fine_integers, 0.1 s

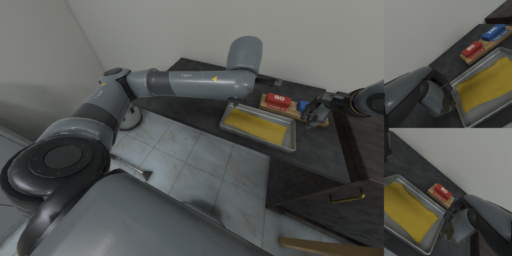R 546 -196 146, 1 1 -100, 100 3 1, 23, tips 16 27 124, 25 66 124, 6 66 124, -14 66 121. L 547 45 147, 0 0 -100, -100 -3 0, 22, tips 17 -28 124, 25 -66 124, 6 -66 125, -14 -67 121. Base. Camera 117 33 477, 55 27 -79, 44 -90 0
54620,-19641,14643,21876,22500,195,2269,1648,2713,12355,2527,6620,12434,560,6645,12434,-1429,6626,12144,54680,4510,14723,22519,-21889,10,2196,1676,-2764,12372,2525,-6599,12438,560,-6622,12486,-1433,-6656,12080,0,0,0

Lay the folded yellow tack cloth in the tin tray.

52476,-20255,16228,21981,22407,134,2269,1633,2696,12427,2505,6623,12414,560,6703,12454,-1457,6629,12142,52502,5103,16409,22378,-21965,-2,2185,1670,-2775,12372,2531,-6593,12440,560,-6617,12489,-1459,-6659,12078,7,0,5
